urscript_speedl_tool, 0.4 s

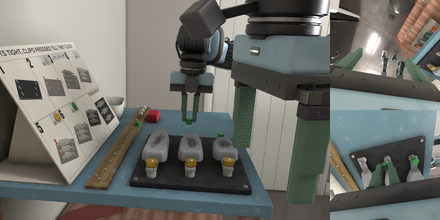R 73 221 771, -1 100 0, 100 1 -9, 17. L 106 120 277, 0 100 0, -16 0 99, 110. Base. Camera 303, 1 25 97, 100 -3 0

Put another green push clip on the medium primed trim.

speedl(in_tool([-0.005, 0.012, 0.011, 0.00, 0.00, 0.00]), a=5) # right
rq_move(255) # right
speedl(in_tool([0.000, 0.000, 0.000, 0.00, 0.00, 0.00]), a=5) # left
rq_move(0) # left
set_base([0.000, 0.000, 0.000])
